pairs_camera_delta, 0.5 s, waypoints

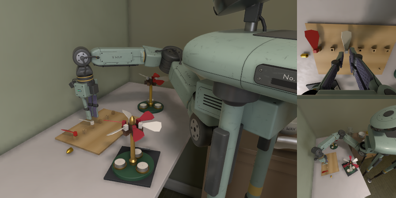R -243 64 945, 5 92 38, 44 -36 82, 16. Base. Camera 1362, 1 -92 -39

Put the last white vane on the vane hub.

position x=+1 y=+20 z=+8 rotation rx=+0.0 ry=+1.2 rz=+0.4 | base forward=+0 left=+0 turn_left=+0.0
